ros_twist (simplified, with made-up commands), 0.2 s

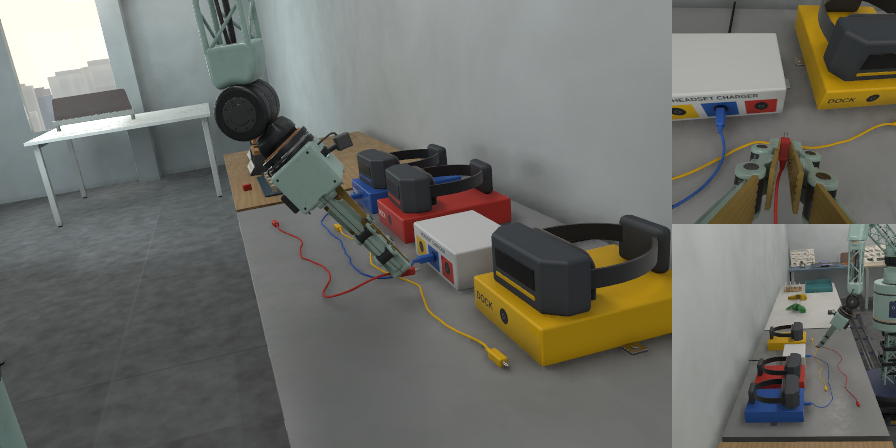R 518 -549 74, -16 -56 -81, -97 25 2, 11. Camera -330 -309 430, 94 -17 -30, -22 -97 -14

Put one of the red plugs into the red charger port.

twist: {linear: {x: 0.057, y: -0.089, z: -0.042}, angular: {x: 0.10, y: -0.02, z: 0.74}}
gripper: {position: 0.000}
